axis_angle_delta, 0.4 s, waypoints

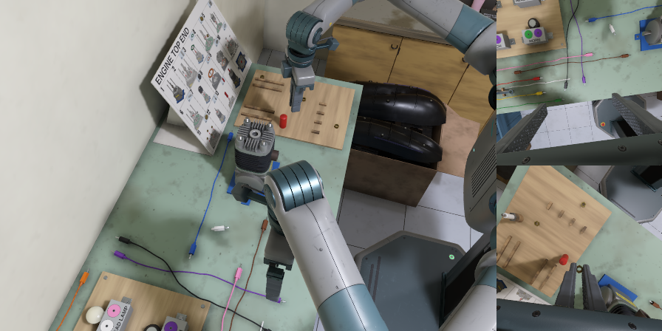R 592 -151 965, 0 0 -100, -45 89 0, 12. L 505 375 1101, 0 0 -100, 1 -100 0, 128. Base. Camera 466 737 1924, 16 -55 -82, -96 -29 0

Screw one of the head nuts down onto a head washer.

right position: 5.7 12.6 9.9; rotation: -0.01 -0.01 1.00 12.4; gripper: 0.0
left position: 0.0 0.1 0.0
base: 0.0 0.0 0.0
